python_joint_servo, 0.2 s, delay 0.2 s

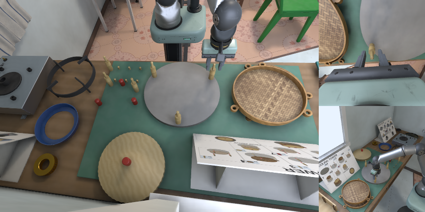R joints -26 21 1 100 -1 58 28, 484 229 106, 0 0 -100, 0 -100 0, 36. Torso joints 485. Camera 954 124 668, -45 -15 -88, -11 99 -11
arm.servo_j([-0.456, 0.372, 0.023, 1.750, -0.009, 1.020, 0.482])
arm.gripper.move(0.036)
torso.move(0.485)

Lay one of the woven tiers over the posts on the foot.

arm.servo_j([-0.476, 0.364, 0.024, 1.602, -0.009, 1.174, 0.536])
